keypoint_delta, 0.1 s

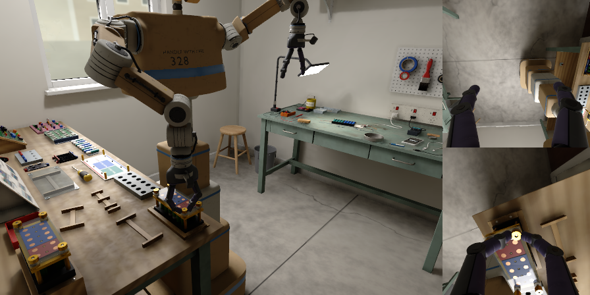R -112 478 716, 0 100 0, -93 0 -36, 12, tips 0 -14 145, 0 14 145. L 291 129 1152, 0 100 0, -72 0 -70, 126, tips 0 75 146, 0 -74 147. Base. Camera 1371, 0 36 93, 100 0 0

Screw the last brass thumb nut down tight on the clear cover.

R501500500489501486509501514t500508497i500491496 L500500500 B500500500
